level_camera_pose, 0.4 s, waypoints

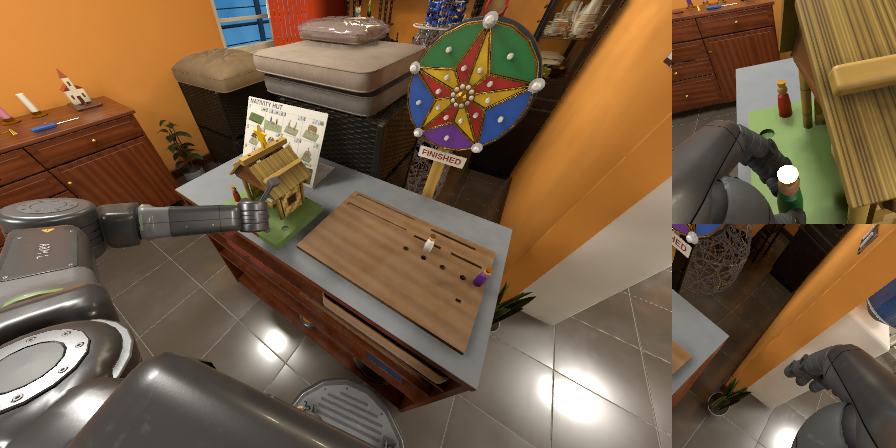R 504 146 145, 0 100 0, 50 0 87, 96, tips 15 -12 123, 21 106 124, 4 106 125, -13 107 122, -28 104 102. L -248 523 535, 17 86 49, 86 11 -50, 16, tips 16 -32 124, 24 -63 125, 6 -63 125, -10 -43 56, -22 -42 50. Base. Head 20 46. Camera 607, 0 73 68, 100 1 0
R626536286500600500550500587096t500500500i500500500m500500500r500500500l500500500 L438631384517586549586511450016t500500500i500500500m500500500r500500500l500500500 B500500500 E500500

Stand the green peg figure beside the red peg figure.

L416631396531583547579505439002t501484495i499507498m499509496
